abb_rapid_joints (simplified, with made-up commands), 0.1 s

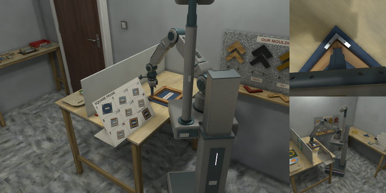R joints -25 54 13 95 -18 34 -48, 513 305 50, 0 0 -100, 99 10 0, 0. Torso joints 599. Base. Camera -1151 389 972, 87 -1 -50, -4 -100 -4
MoveAbsJ [-24.8,53.7,12.7,94.6,-18.2,33.7,-48.3], v10, fine, tool0;
g_MoveTo 0.0;
Set_torso [599.4];
Set_base [0.0,0.0,0.0];

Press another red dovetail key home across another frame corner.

MoveAbsJ [-25.1,54.7,12.4,94.5,-18.5,32.8,-48.1], v50, fine, tool0;
